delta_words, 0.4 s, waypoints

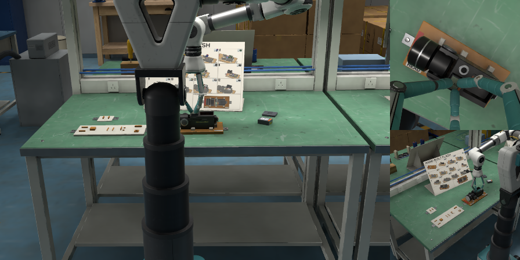R -13 516 1570, 0 100 0, 100 0 -3, 8, tips 0 -11 198, 9 5 197, -9 5 197. Base. Camera 1398, -1 35 94, 100 2 0

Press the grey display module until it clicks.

R down 12 tipaway 0 close 8t500504499i495497499m505497499 B500500500
